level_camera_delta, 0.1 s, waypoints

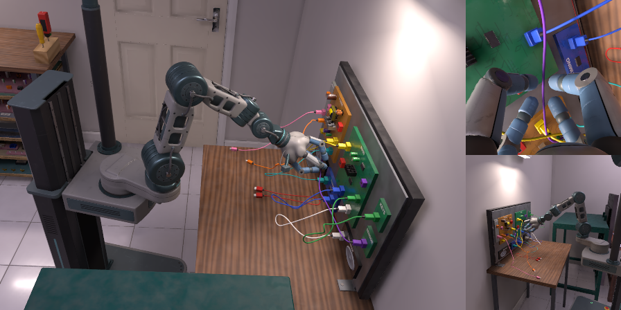R 369 820 1017, 85 53 1, -21 31 93, 27, tips 0 -23 157, 23 0 158, 0 23 157, -24 0 158. Base. Camera 1068, 6 62 78, 100 -9 0

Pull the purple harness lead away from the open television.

R499501499500500500487t500514500i490500500m500500500r500500499 B500500500
